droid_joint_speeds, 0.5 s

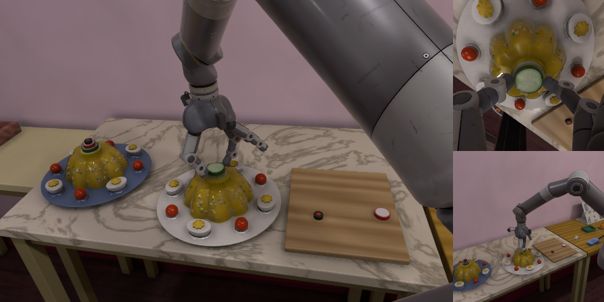R joints -33 44 -27 87 3 64 56, 658 146 120, 1 -4 -100, 30 -95 4, 42, tips 0 -33 176, 30 120 161, 0 32 178, -30 121 160. Torso joints 814. Base. Camera -33 277 592, 82 -19 -53, -27 -96 -7

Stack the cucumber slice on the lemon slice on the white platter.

[0.00, 0.01, 0.01, 0.00, 0.01, -0.02, 0.00, 0.74, 0.000, 0.000, 0.000, 0.000, 0.000, 0.000, 0.000, 0.000, 0.000, 0.000, 0.000, 0.000, 0.000, 0.000, 0.000, 0.000]
